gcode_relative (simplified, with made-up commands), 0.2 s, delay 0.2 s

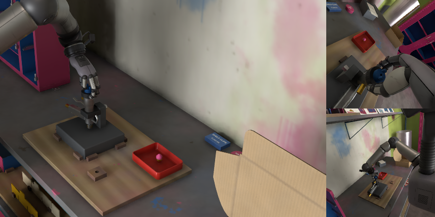R 490 -137 191, 0 0 -100, -4 -100 0, 37, tips 12 14 104, 20 64 105, 5 64 105, -8 34 51. Base. Camera -291 -1358 1003, 57 64 -51, 76 -64 4

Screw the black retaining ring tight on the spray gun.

G91 G1 X0.0 Y0.6 Z-0.8 A-0.2 B0.1 C-22.6 S23.0
M100 (thumb) 0.1 -5.9 1.1
M100 (index) 0.1 2.7 0.2
M100 (middle) 0.1 2.6 0.7
M100 (ring) 0.0 0.5 -1.2
